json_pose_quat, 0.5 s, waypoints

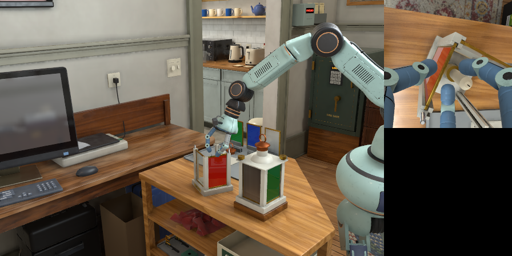R -85 -651 175, 15 -39 -91, -92 -39 1, 29, tips 0 -23 147, 20 11 147, -19 11 147. Base. Camera 1260 -651 693, -95 -6 -30, -6 100 -3
{"arm": {"position": [-0.085, -0.651, 0.175], "rotation": [0.124, 0.814, -0.539, 0.177], "gripper": 0.029, "thumb": [0.000, -0.023, 0.147], "index": [0.020, 0.011, 0.147], "middle": [-0.019, 0.011, 0.147]}, "base": [0.000, 0.000, 0.000]}

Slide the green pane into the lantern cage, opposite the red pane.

{"arm": {"position": [-0.178, -0.631, 0.200], "rotation": [0.135, 0.768, -0.606, 0.155], "gripper": 0.030, "index": [0.020, 0.012, 0.147], "middle": [-0.020, 0.011, 0.147]}}
